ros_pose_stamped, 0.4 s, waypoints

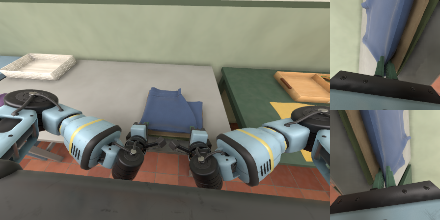R 430 -91 49, 85 1 -53, 53 -1 85, 8. L 436 111 49, 85 0 -52, -52 -1 -85, 7. Base. Head 5 52. Camera 198 6 479, 61 5 -79, 9 -100 0
right_pose: {position: {x: 0.4303, y: -0.0910, z: 0.0487}, orientation: {x: 0.619, y: 0.619, z: 0.345, w: 0.338}}
right_gripper: {position: 0.0078}
left_pose: {position: {x: 0.4358, y: 0.1109, z: 0.0493}, orientation: {x: -0.619, y: 0.613, z: -0.349, w: 0.345}}
left_gripper: {position: 0.0069}
base: {forward: 0.0000, left: 0.0000, turn_left: 0.000}
head: {pan: 0.087, tilt: 0.908}

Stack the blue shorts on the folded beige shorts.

right_pose: {position: {x: 0.4284, y: -0.0913, z: 0.0479}, orientation: {x: 0.618, y: 0.619, z: 0.345, w: 0.339}}
right_gripper: {position: 0.0043}
left_pose: {position: {x: 0.4342, y: 0.1109, z: 0.0482}, orientation: {x: -0.622, y: 0.611, z: -0.347, w: 0.346}}
left_gripper: {position: 0.0044}
base: {forward: -0.0001, left: 0.0001, turn_left: 0.000}
